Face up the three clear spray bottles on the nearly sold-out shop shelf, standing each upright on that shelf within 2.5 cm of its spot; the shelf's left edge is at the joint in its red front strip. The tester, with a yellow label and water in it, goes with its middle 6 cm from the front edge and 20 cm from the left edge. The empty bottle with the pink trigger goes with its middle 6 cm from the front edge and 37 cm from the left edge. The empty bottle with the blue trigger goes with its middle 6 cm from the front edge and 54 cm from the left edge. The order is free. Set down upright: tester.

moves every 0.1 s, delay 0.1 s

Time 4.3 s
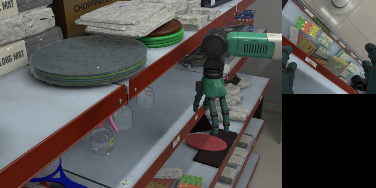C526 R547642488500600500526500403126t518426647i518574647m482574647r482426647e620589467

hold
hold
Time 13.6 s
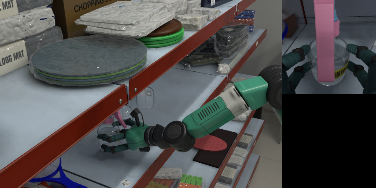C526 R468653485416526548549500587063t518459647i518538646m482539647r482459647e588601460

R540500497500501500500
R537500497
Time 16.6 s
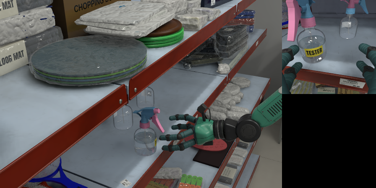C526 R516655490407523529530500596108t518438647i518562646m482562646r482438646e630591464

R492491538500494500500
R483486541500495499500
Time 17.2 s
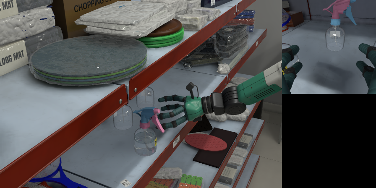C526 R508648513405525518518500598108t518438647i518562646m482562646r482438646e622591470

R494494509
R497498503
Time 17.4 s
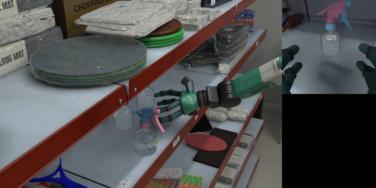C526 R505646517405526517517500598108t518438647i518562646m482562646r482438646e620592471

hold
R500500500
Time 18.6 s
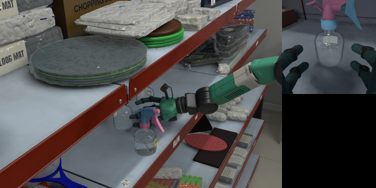C526 R485655522405526517517500598084t518447647i518547646m482548646r482453646e601598481

R476506505t500505500i500494501m500494501r500506501
R481504504500501500500t500505500i500495500m500495500r500506500
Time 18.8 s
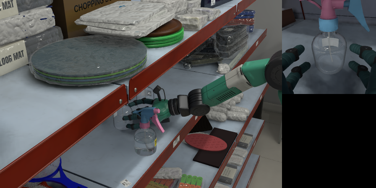C526 R481656523405526517517500598080t518449647i518544646m482546646r482455646e598599482

R486503502t500505500i500495500m500495500r500505500
R492501501t500504500i500495500m500495500r500505500
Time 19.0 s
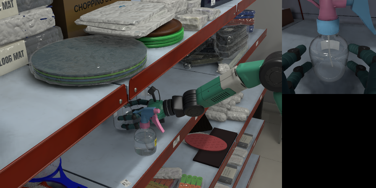C526 R477657523405526517518500598074t518452647i518542647m482542647r482459646e595601483

Rt500504500i500499500m500495500r500500501
Rt500504500i500501500m500495500
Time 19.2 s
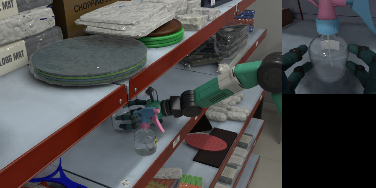C526 R476657524405526518518500598070t518455647i518540647m482540647r482459646e593601484

Rt500505500i500501500m500501500
Rt500505500m500501500r500500499
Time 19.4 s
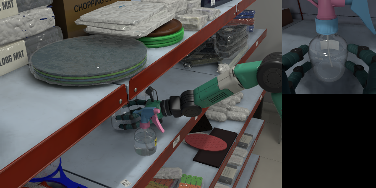C526 R476657524405526518518500598067t518458647i518541647m482539647r482458647e593602484

Rt500501500i500499500m500499500
Rt500503499i500493499m500491499r500506499
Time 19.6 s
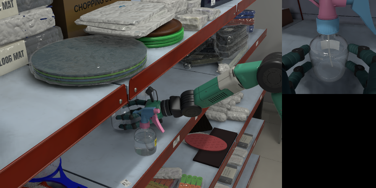C526 R476657524405526518518500598066t518459647i518541647m482540647r482458646e593602484

Rt500506499i500487498m500485498r500511499
R500499500t500510499i500484498m500483497r500515498
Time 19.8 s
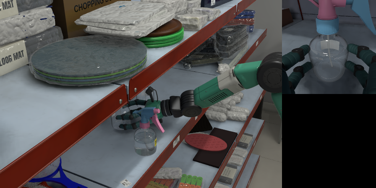C526 R476657524405526518518500598064t518459646i518539646m482538646r482459646e593601484

R500496500i500487499
R500493500m500486498
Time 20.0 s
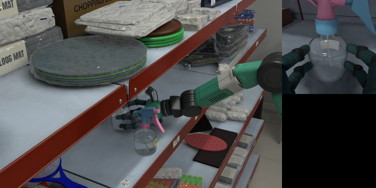C526 R476657524405526518518500598063t518459646i518538646m482537646r482460646e593601484

R500491500t500510499
R500491500
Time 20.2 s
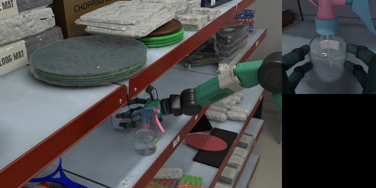C526 R476655524405526518518500598063t518459646i518538646m482537646r482460646e593601483

R500493500
R500496500
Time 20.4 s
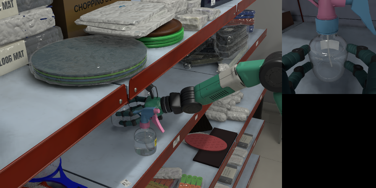C526 R476654524405526518518500598063t518459646i518538646m482537646r482460646e594601483

R500498500
hold
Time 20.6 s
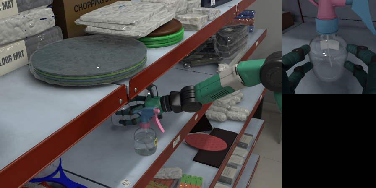C526 R476653524405526518518500598063t518459646i518538646m482537646r482460646e595601483

hold
R505500501
R511500502500501500500
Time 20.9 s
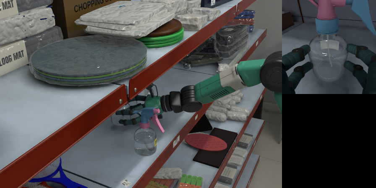C526 R476653524405526518518500598063t518459646i518538646m482537646r482460646e595600483

R520500503500502500500
R527500504500503500500
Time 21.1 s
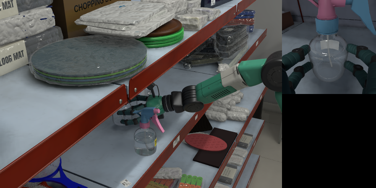C526 R478653524405526518519500598063t518459646i518538646m482537646r482460646e596600482

R534500506500504500500
R539499509500505500500
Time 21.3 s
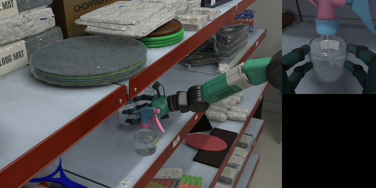C526 R484653525406526520521500598063t518459646i518538646m482537646r482460646e600598481

R542500513500506500500
R541500515500505500500
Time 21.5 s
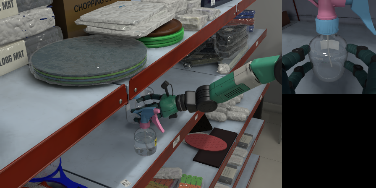C526 R492653527406526523524500597063t518459646i518538646m482537646r482460646e605596480

R539500518500504500500
R539500522500505500500
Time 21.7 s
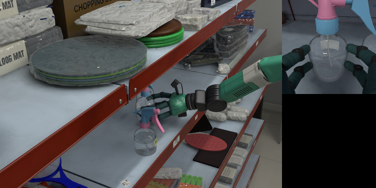C526 R501653530407526527528500596063t518459646i518538646m482537646r482460646e611594478

R538500523500505499500
R537500524500504499500
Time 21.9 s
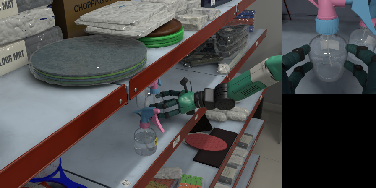C526 R509653535408525530531500595063t518459646i518538646m482537646r482460646e615593478

R536500525500504500500
R534500524500504500500
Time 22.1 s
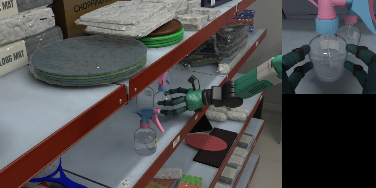C526 R517653540409526533534500594063t518459646i518538646m482537646r482460646e619593477

R532500522500504500500
R529500520500504500500
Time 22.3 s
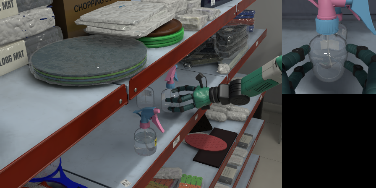C526 R525653546410526535537500593063t518459646i518538646m482537646r482460646e621592477

R525502518500503500500
R521504515500502500500
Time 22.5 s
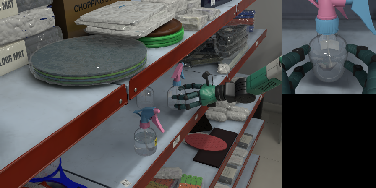C526 R531653550411526538539500592063t518459646i518538646m482537646r482460646e623592477

R517506512500502500500
R513508509500502500500
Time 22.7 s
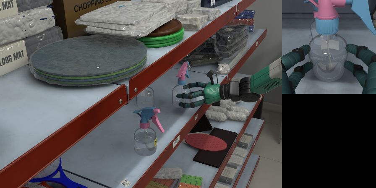C526 R535654554412526539540500591063t518459646i518538646m482537646r482460646e623592478

R508509506
R504508503
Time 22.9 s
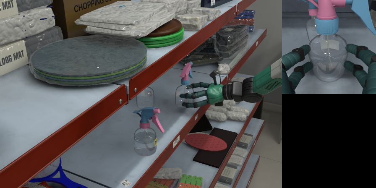C526 R538655556412526540542500591063t518459646i518538646m482537646r482460646e624592479

hold
hold
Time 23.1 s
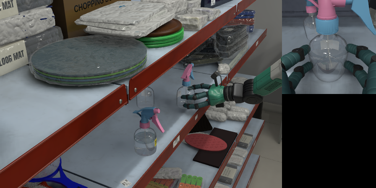C526 R539657557412526540542500591063t518459646i518538646m482537646r482460646e623593481

hold
R500500500t500505499i500493499m500493499r500507499
Rt500501500i500499500m500499500r500501500
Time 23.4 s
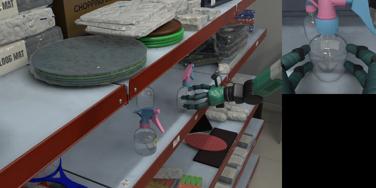C526 R540657557412526541542500591064t518459646i518539646m482538647r482459646e623593481

Rt500498500i500502500m500502500r500498500
Rt500496500i500504500m500504500r500496500
Rt500490500i500512500m500513500r500490500
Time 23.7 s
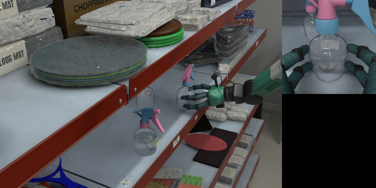C526 R540657557412526541542500591067t518457646i518540646m482539647r482458646e623593481

R501500499t500482500i500523500m500524500r500479500
R504499497t500484500i500519500m500520500r500483500
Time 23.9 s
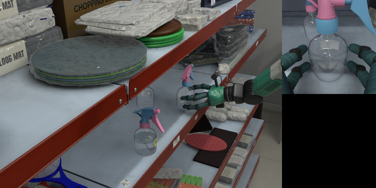C526 R540657557412526541542500591088t518447647i518551647m482551647r482448647e623593481

R507497495500501500500t500490500m500511499
R510495492500502500500r500497500
